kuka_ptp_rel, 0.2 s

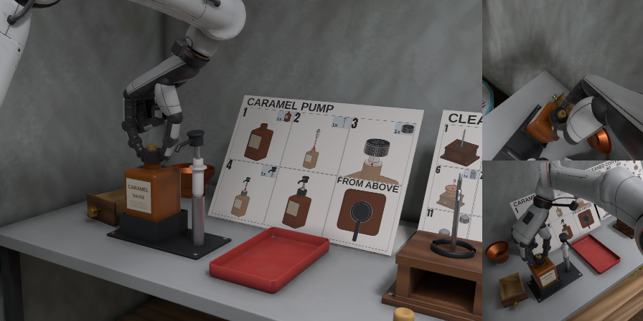R joints 11 20 81 4 103 -136, 604 23 179, 1 -1 -100, 4 100 -1, 21, tips 23 38 176, 21 95 177, 9 64 89, -15 60 80, -31 60 72. Torso joints 395. Camera -331 -547 400, 90 37 -22, 38 -92 2

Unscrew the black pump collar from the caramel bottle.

PTP_REL {A1 0.08, A2 -0.36, A3 0.50, A4 0.29, A5 -0.57, A6 0.90}
GRIP(5.8)
SET_thumb({thumb_x -1.2, thumb_y -13.1, thumb_z 5.9})
SET_index({index_x -2.5, index_y 10.4, index_z 3.9})
